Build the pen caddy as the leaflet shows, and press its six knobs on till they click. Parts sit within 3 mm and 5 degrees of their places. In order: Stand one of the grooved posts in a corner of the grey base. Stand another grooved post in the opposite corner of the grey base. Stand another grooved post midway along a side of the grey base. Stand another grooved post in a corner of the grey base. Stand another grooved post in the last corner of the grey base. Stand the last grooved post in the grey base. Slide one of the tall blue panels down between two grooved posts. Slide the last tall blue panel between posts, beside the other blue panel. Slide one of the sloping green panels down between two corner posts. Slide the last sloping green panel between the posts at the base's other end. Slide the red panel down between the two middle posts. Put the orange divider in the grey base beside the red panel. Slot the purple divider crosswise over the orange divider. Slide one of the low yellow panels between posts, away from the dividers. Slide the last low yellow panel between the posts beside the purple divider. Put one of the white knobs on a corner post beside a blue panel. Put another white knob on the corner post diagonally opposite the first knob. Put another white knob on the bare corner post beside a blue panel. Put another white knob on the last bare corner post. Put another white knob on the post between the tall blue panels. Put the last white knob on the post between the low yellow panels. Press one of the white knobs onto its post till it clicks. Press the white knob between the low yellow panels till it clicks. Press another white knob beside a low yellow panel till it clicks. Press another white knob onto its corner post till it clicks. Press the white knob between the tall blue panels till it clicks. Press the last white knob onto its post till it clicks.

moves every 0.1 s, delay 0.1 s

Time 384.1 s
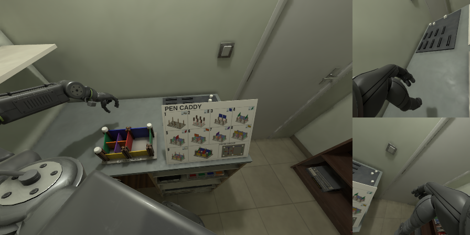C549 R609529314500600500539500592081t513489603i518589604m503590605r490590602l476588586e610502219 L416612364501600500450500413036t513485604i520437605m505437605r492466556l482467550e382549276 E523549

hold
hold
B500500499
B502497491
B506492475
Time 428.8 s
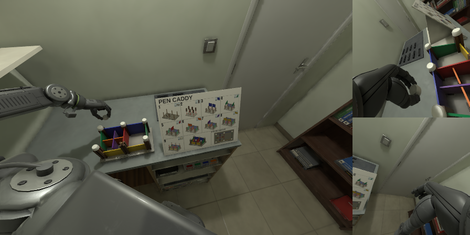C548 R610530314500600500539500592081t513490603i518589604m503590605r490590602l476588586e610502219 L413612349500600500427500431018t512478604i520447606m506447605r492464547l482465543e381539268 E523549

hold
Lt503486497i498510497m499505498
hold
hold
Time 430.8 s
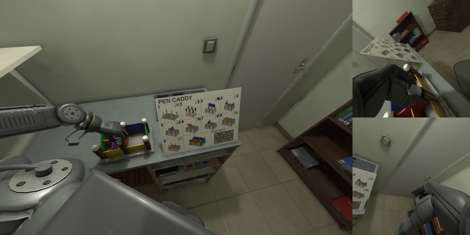C548 R609530314500600500539500592081t513489603i518589604m503590605r490590602l476588586e610502219 L439617317500600500402500478018t512478605i520447606m505448605r492464547l482465543e381537261 E523549

hold
hold
hold
hold
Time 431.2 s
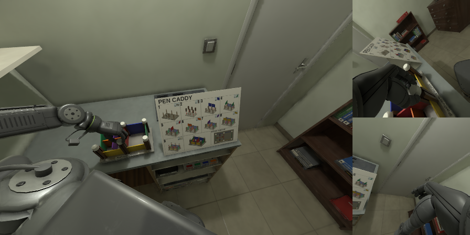C548 R609530314500600500539500592081t513489603i518589604m503590605r490590602l476588586e610502219 L439617318500600500402500478018t512478604i521447606m505447605r492464547l482465543e381537261 E523549

L500500499
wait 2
L500501499
L500503500500500499500
hold
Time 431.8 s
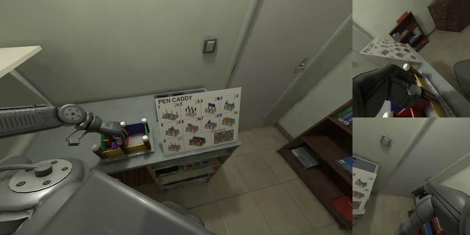C548 R609530314500600500539500592081t513489603i518589604m503590605r490590602l476588586e610502219 L439617318500600500402500478018t512478604i521447606m505447605r492464547l482465543e381537261 E523549

L500502499
L500502499
L500503499
L500504499
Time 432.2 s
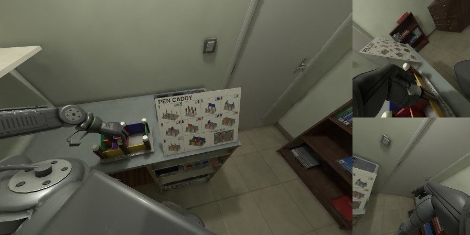C548 R609530314500600500539500592081t513489603i518589604m503590605r490590602l476588586e610502219 L439618318501600500402501478018t512478604i521447606m505447605r492464547l482465543e380538261 E523549

L500504499
L500503499
hold
Li498510497
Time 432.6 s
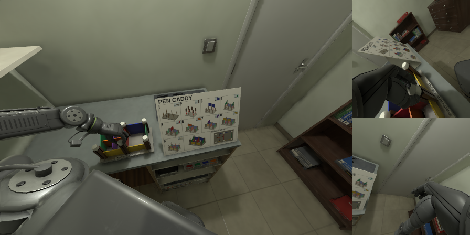C548 R609530314500600500539500592081t513489603i518589604m503590605r490590602l476588586e610502219 L439619318501600500402501478018t512478604i521447606m505447605r492464547l482465543e380538262 E523549

hold
hold
L500501499t501493499i499505499m500502500
L500502499t499500500i500501500m500501500
Lt500501500i500499500m500499500
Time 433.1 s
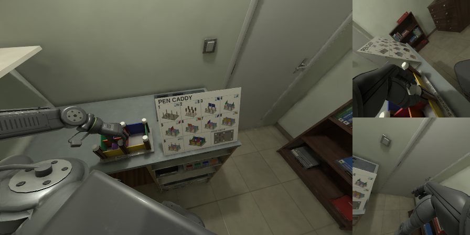C548 R609530314500600500539500592081t513489603i518589604m503590605r490590602l476588586e610502219 L439620318501600500402501478018t512478604i521447606m505447605r492464547l482465543e380538262 E523549

L500500499t500501500i500498500m500498500
L500493499t500502500i500498500m500497500
L500486499t500502500i500497500m500497500
L500480498t500507500i500491500m500491500r500501503l500502502
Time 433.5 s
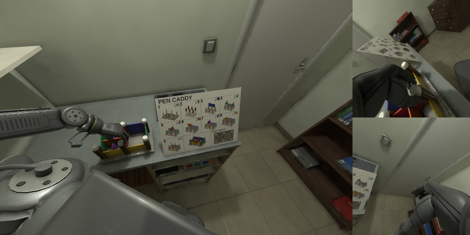C548 R609530314500600500539500592081t513489603i518589604m503590605r490590602l476588586e610502219 L439620318501600500402501478023t512480605i521445606m505445606r492464547l482465543e380538262 E523549

L500480498t500505500l500501502
L500486498t500503500i499494500r500502506l500502505
Li499498499l500501503
Lr500500503
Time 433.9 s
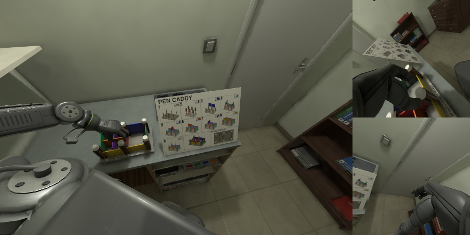C548 R609530314500600500539500592081t513489603i518589604m503590605r490590602l476588586e610502219 L439614318501600500403501478036t512485605i521437606m505437606r492465550l482466545e381536259 E523549

Lr500500503l501500503
L500499499
hold
Lt504498500i500497500m500499500l500500501
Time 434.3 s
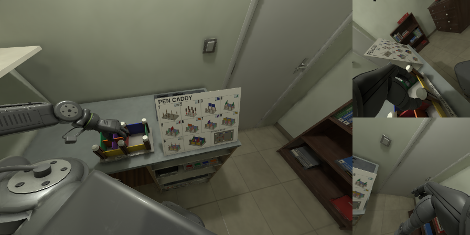C548 R609530314500600500539500592081t513489603i518589604m503590605r490590602l476588586e610502219 L439613318501600500402501478036t512485605i520436605m505436606r492466555l482467549e381536259 E523549

Lt525485498i501483499m500490502r500501506l500500501
Lt542468488i502465493m500472502r499495527l499500514
Lt542451473i502453482m499447489r495461545l493483534
Lt519444462i501460478m499448480r494417525l484446531
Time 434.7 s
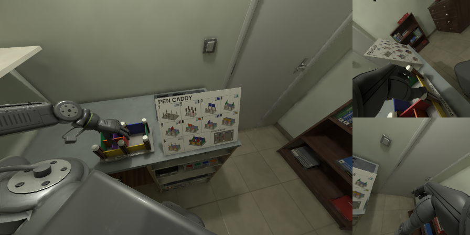C548 R609530314500600500539500592081t513489603i518589604m503590605r490590602l476588586e610502219 L439613318501600500402501478039t544467601i521413603m505419609r490467571l482468557e381536259 E523549

Lt493452466i500478485m499467483r498421505l483434512
Lt490474479i500491491m499488491r495450486l486448491
Lt493491493i499501501m499499500l495478488
Lt499507506i495519515m499516510r499505503l499495495
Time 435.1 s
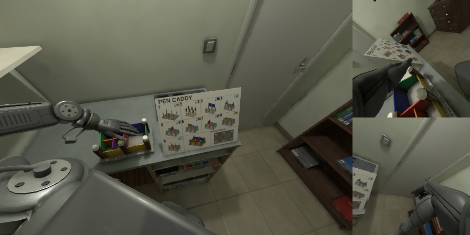C548 R609530314500600500539500592081t513489603i518589604m503590605r490590602l476588586e610502219 L439613318501600500402501478023t551415562i522382584m504376591r487385588l465403578e381536259 E523549

Lt495519512i492546524m500560511r501536514l502513507
Lt485530512i493567519m501579487r504572498l510548508
Lt474537502i497559507m502567464r505573468l516564484
Lt474532494i500535499m502533463r504547459l514551468
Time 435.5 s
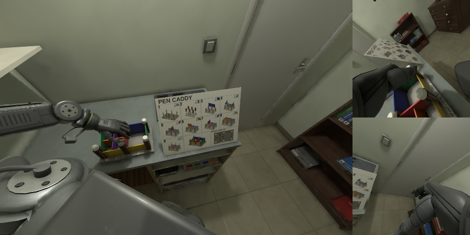C548 R609530314500600500539500592081t513489603i518589604m503590605r490590602l476588586e610502219 L439613318501600500402501478000t541435575i513433608m503445595r488437598l470431587e381536259 E523549

Lt482520494r502515470l509522467
Li500504499
Lt496502498m500501495r500501494l501500494
L496499498t498502498r500500496
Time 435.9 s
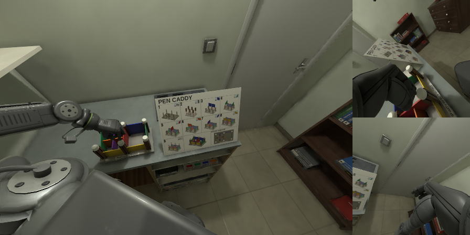C548 R609530314500600500539500592081t513489603i518589604m503590605r490590602l476588586e610502219 L439613318501600500402501478000t520461569i514457606m505463566r492467560l481468552e381536259 E523549

L489498496i500502499m500500497
L478496494
L465494491
L454492489t499500500i500501500
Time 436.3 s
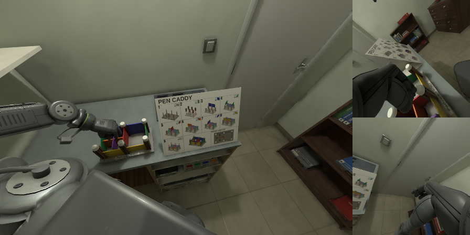C548 R609530314500600500539500592081t513489603i518589604m503590605r490590602l476588586e610502219 L435613317501600500402501478000t518463568i514460604m505463562r491467556l481468550e380536257 E523549

L447491487500501500500i500500501
L448494487
L455501489
L468509492
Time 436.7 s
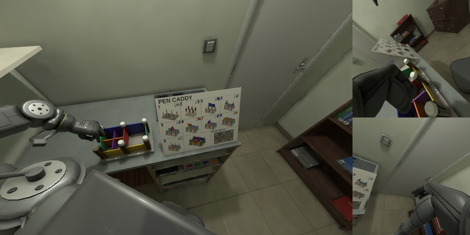C548 R610530314500600500539500592081t513490603i518589604m503590605r490590602l476588586e610502219 L418610313501600501402501479000t517463568i515460604m505463562r491467556l482468550e381536247 E523549

L481515495
L492516497500500501500
L498513498
L500510499
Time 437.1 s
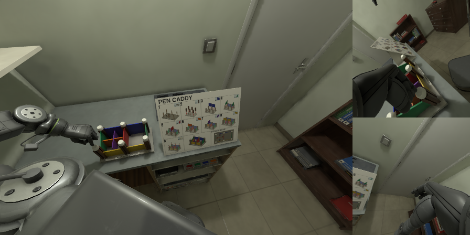C548 R610530314500600500539500592081t513489603i518589604m503590605r490590602l476588586e610502219 L412615312501600500402501479000t517463568i515461604m505463562r491467556l482468550e381537245 E523549

L500509499
L500509499
L500510498
L499512499i500498501
